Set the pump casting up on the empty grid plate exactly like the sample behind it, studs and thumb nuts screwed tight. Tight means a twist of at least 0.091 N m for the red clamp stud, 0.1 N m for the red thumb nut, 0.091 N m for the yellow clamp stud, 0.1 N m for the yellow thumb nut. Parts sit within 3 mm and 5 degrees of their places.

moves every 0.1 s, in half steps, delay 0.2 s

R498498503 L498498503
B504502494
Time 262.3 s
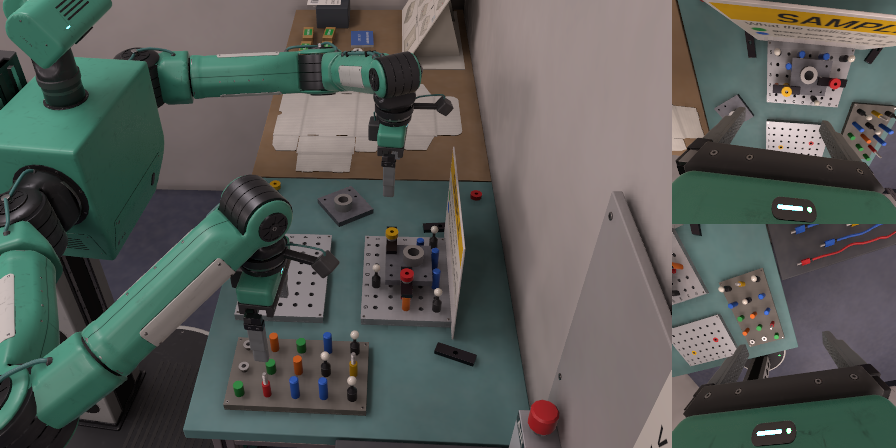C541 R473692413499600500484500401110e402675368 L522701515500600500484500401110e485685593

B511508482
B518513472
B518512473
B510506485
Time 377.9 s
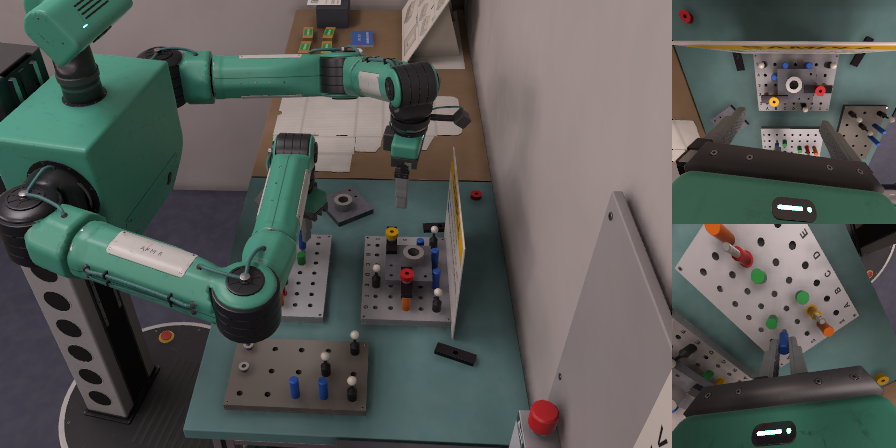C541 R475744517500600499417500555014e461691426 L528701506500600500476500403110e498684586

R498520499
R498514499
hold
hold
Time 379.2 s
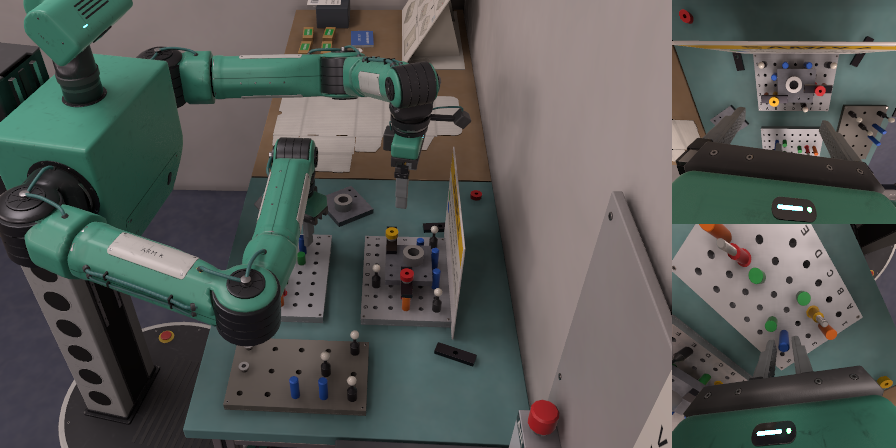C541 R475743517500600500417500555023e461691426 L528701506500600500476500403110e498684586

R497448409
R499474382500500500504
R498490372
R496496371
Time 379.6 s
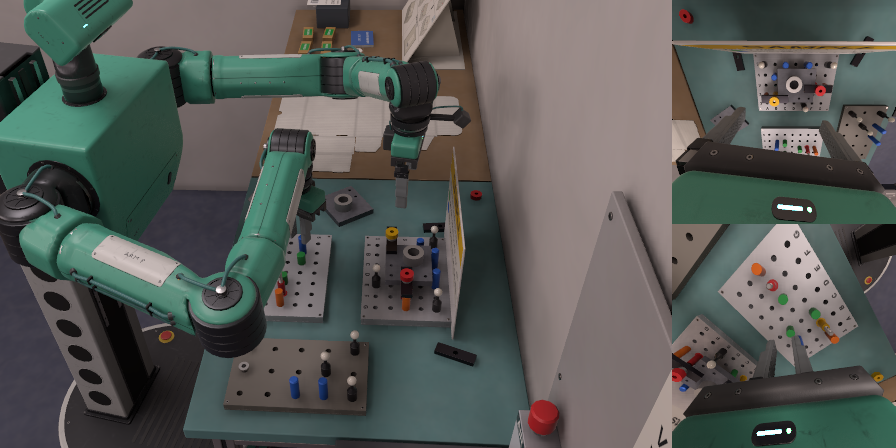C541 R475732498500600500417500555027e452685409 L528701506500600500476500403110e498684586

R498498372
R498498372e411496415
R498498372
R499498375
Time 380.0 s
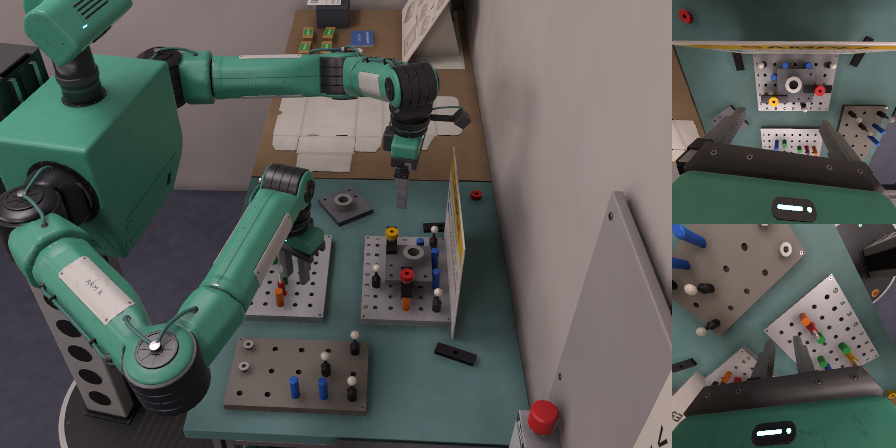C541 R476732469500600500417500555027e433685387 L528701506500600500476500403110e498684586

R499498375
R500504376
R500520388e421502461
R500534408500500500500
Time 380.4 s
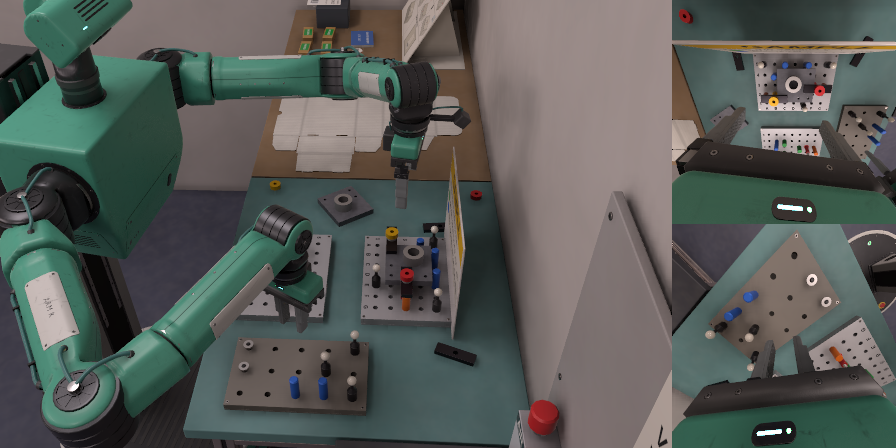C541 R476732440500600500417500555027e412686373 L528701506500600501476500403110e498684586

R498538445
R499536478
R500518496
hold
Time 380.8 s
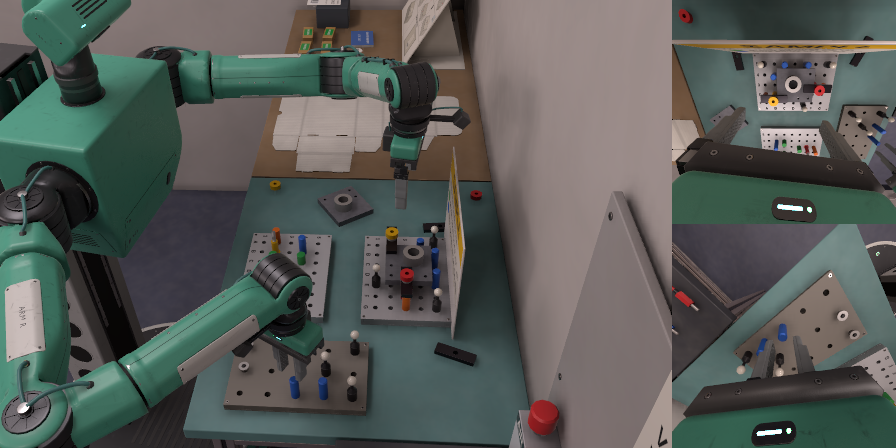C541 R476740426499600500417499555027e402688369 L528701506500600501476501403110e498684586

R498498503
hold
hold
hold
R500496504
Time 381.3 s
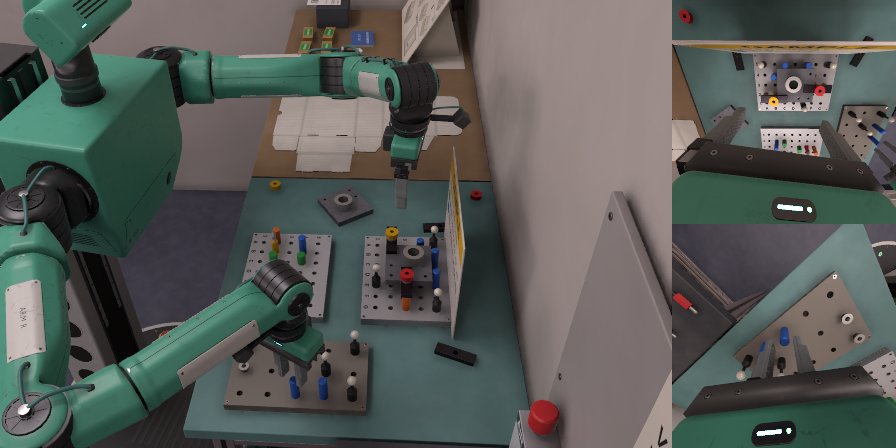C541 R476741426500600500417500555027e402688369 L528701506500600501476501403110e498684586

R500496507
hold
hold
hold
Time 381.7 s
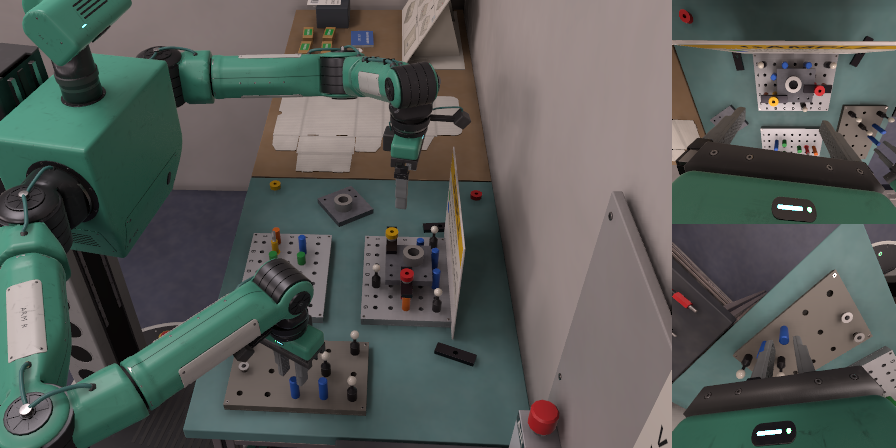C541 R476741427500600500417500555027e403688370 L528701506500600501476500403110e498684586

R498514503
R498530503
R499530502
R499522502
R498510503
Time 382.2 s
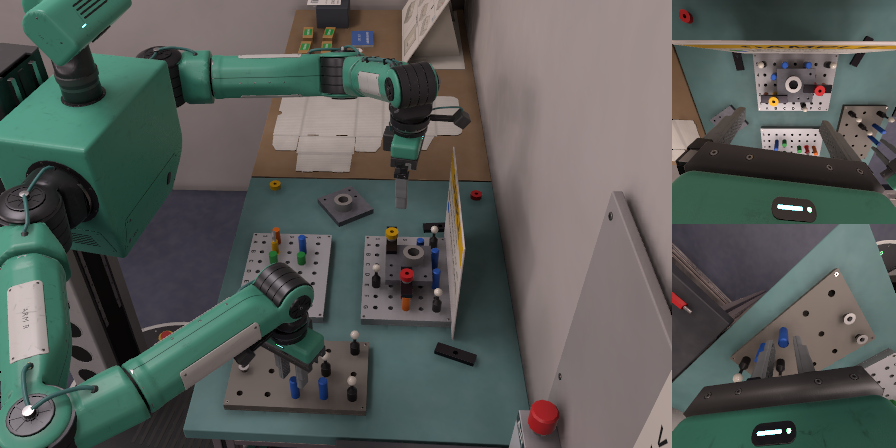C541 R476746427499600500417500555027e403690370 L528701506500600501476500403110e498684586

R497502501498500499500
R497498501
R499498502500500500473
hold
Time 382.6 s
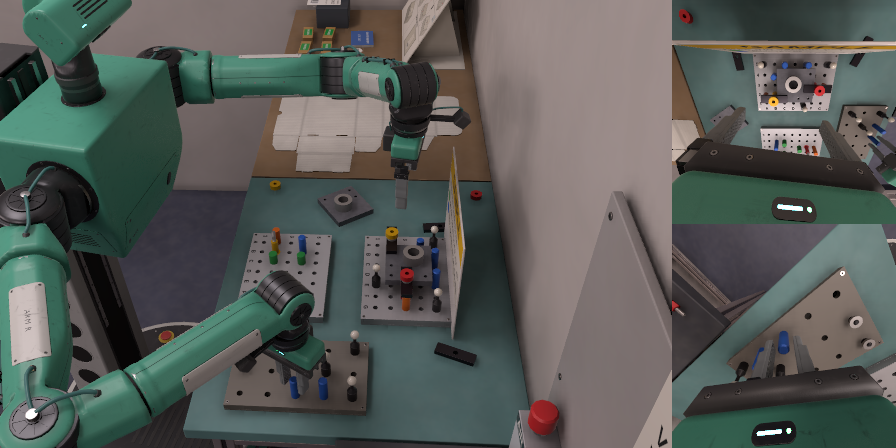C541 R476748427500600500417500555027e403691370 L528701506500600501476500403110e498684586

hold
hold
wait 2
R498482503
R499466509500498500500
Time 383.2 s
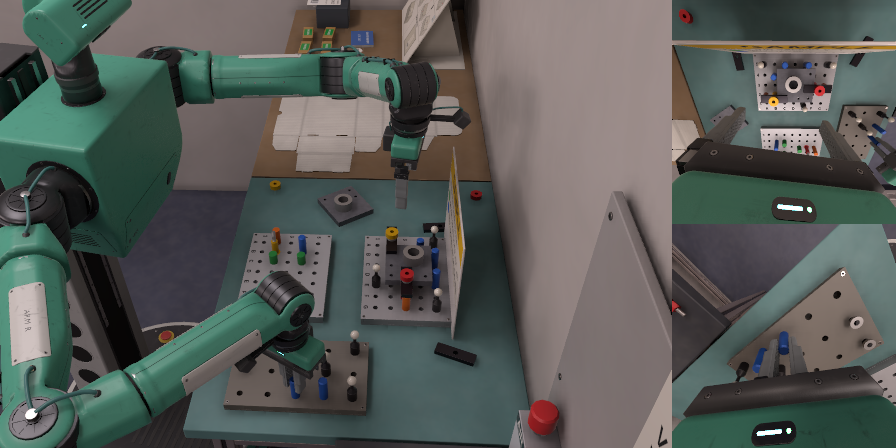C541 R476748427500600500417500555014e403691370 L528701506500600501476500403110e498684586

R502460539500482500500
R504466575500462500500
R506478606500444500500
R508490625500432500500e593500547
